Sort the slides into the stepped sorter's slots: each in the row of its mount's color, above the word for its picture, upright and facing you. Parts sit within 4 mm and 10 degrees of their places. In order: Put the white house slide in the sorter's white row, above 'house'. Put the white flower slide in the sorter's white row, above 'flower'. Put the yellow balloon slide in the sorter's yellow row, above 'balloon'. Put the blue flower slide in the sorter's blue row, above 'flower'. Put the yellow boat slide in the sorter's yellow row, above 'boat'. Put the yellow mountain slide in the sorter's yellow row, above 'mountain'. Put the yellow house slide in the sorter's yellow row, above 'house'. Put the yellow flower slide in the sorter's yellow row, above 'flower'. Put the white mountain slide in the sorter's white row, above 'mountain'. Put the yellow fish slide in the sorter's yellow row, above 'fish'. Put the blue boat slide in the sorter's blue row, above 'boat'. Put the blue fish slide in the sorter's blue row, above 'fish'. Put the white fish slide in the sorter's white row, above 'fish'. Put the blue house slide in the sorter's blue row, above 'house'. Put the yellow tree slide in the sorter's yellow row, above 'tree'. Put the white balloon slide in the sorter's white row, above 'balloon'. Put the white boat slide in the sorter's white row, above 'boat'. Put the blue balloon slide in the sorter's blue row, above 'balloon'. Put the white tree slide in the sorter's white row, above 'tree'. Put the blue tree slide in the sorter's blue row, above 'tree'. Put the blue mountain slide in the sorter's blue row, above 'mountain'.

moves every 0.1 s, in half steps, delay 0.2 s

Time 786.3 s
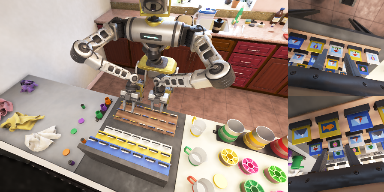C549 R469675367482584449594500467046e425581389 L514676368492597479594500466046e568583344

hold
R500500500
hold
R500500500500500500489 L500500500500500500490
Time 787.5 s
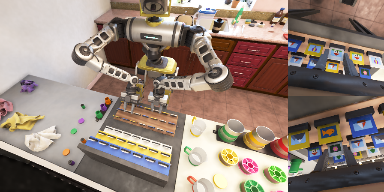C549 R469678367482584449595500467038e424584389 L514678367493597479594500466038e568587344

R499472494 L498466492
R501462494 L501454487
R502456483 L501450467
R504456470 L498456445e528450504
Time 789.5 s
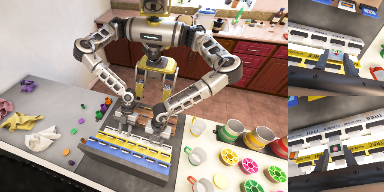C549 R468664324482584449594500467038e429578387 L509665311492597479594500466038e573578344

hold
hold
R500512502 L500512502500498500500
R503524503 L500524502
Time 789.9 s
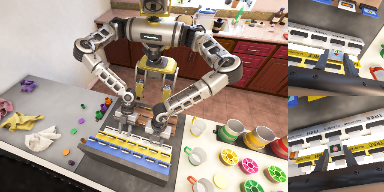C549 R468664324482584449594500466038e429578387 L509665311492597479594500466038e573578344

R503526505 L501526504
R503518505 L501518504
R501510504 L501512504
hold
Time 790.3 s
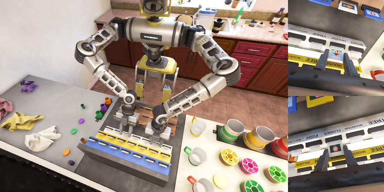C549 R469669325482584449594500466038e430580386 L509669311493597479594500467038e572580344

hold
R500502500498500500510 L500502500502500500510
R500502500498500500508 L500502500502500500508
R500500500
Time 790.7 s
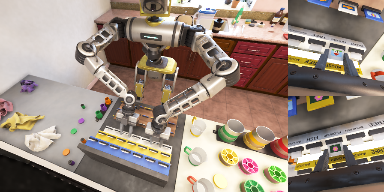C549 R469669325482584449594500466040e430581386 L509670312493597479594500467039e572580344

hold
hold
R502496508 L503496505
R507492521 L507494515
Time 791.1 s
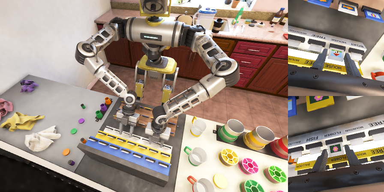C549 R469670325482583448594500467046e430581386 L509670312493598479594500467046e572581344

R517488539 L515490529e521484503
R527484557 L524490542498500500500e530478506
R538484578504500499500 L537490557496500501500e554490511
R549486591506500499500 L548490567492500502500e573500516
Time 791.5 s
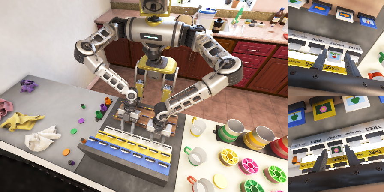C549 R471668331482583448594500467046e430580387 L511668316493598479594500467046e574579344

R560490595506500499500 L556490569489500505500
R565498596506500499500 L561494570485500505500e582516529
R566506594508500498500 L560502568485500505500e581530533
R569512587508500498500 L557510563487500505500
